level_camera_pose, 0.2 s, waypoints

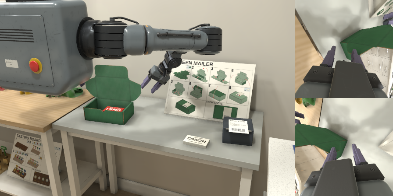R -10 463 1311, -59 77 26, 81 53 26, 52. L -368 463 1431, 63 76 -16, 48 -54 -70, 52. Base. Camera 616, -1 37 93, 100 3 0
R497616578441577526581553526052 L408616608563576484548446430052 B500500500

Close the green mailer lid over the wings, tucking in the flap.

R495616572443576531582550529052 L407616602564576489547450427052
